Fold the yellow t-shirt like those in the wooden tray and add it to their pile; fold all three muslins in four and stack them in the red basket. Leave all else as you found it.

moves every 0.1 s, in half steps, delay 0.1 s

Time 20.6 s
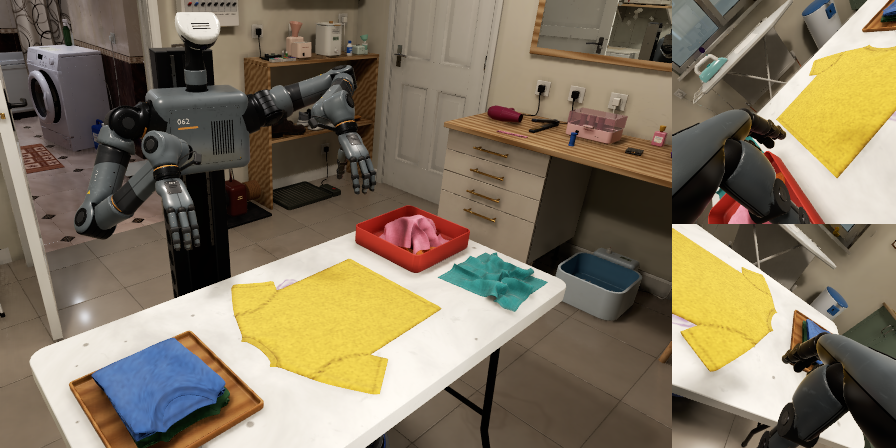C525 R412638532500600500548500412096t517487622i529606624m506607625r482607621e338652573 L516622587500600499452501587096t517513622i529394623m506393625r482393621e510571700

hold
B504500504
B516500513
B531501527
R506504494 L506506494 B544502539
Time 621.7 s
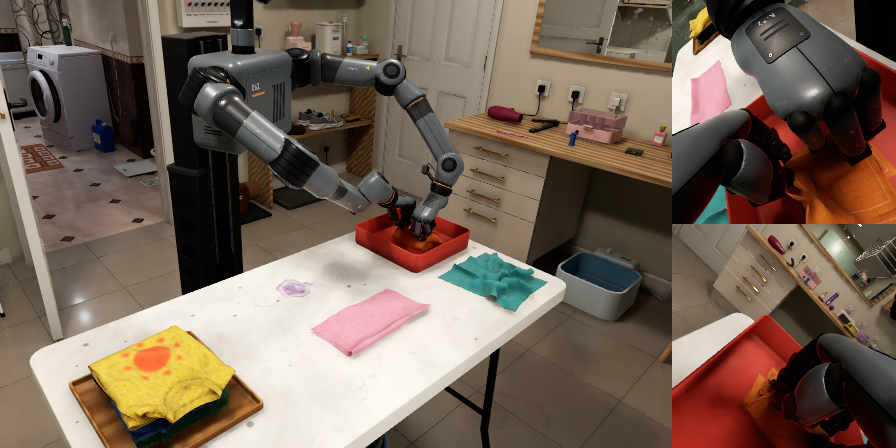C525 R560664606524597508569477568000t517545621i525559624m506556624r486542557e480588521 L573664592514597518572477566000t518456620i525440624m506441623r486457556e545560652

R488512490504498496500 L488512490504500494500
R488512492504498496500 L488512490504500494500
R490510492504500494500 L488510490504500496500
R490512490504500496500 L490510490504500496500e498508494
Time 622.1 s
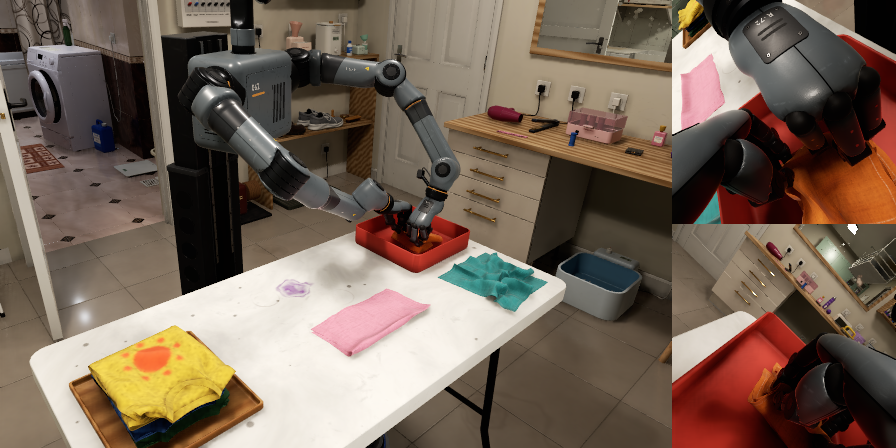C525 R557667604527596511568473568000t517545621i525559624m506556624r486542557e475594519 L571667589518596521571472565000t518456620i525440624m506441623r486457556e545560649

R490510492504500496500 L492508492
R494506496 L494506494502500498500
hold
L500500500
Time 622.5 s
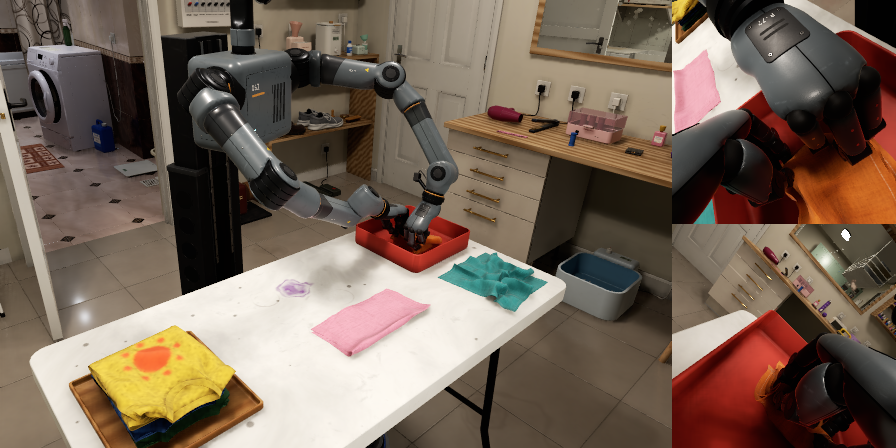C525 R556669602529595514567469567000t517545621i525559624m506556624r486542557e470599517 L569669588520595524570469565000t518456620i525440624m506441623r486457556e545561648

hold
hold
hold
R498502500 L498502498
R498504498 L498504498
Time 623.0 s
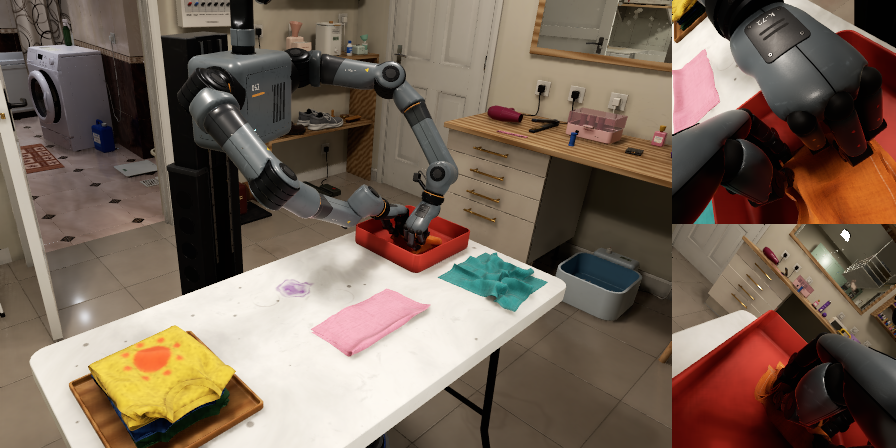C525 R556669602529595514567469567000t517545621i525559624m506556624r486542557e470599517 L569669588520595524570469564000t518456620i525440624m506441623r486457556e545561647

R496506498 L498504498
R496504498i499491497 L498504498
R498502498t501510496i499492497m500495497 L498502498498500502500
R498500498498500502500t501509497 L498500498
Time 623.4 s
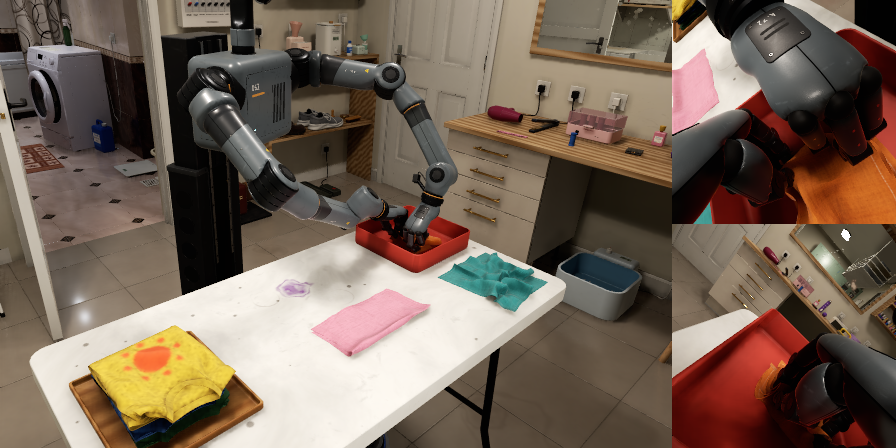C525 R555670602529595514567470567000t517545621i525559624m506556624r486542557e469600517 L568670587520595524570469564000t518456620i525440624m506441623r486457556e545562647

Rt501504498i500494498m500497498r500500502 L500498500498500502500
R500500500498500502500t500495501i500498499m500501500r500498506 L500498498498500502500
R500500500498500502500t500489502i500501500m500504501r500498507 L500498498498500502500t501495498i499507498m500505498r500501502
R498498500498500502500t499488503i500502501m500505502r500499506 L498498498498500502500t500505502i500501500m500500501r500503506
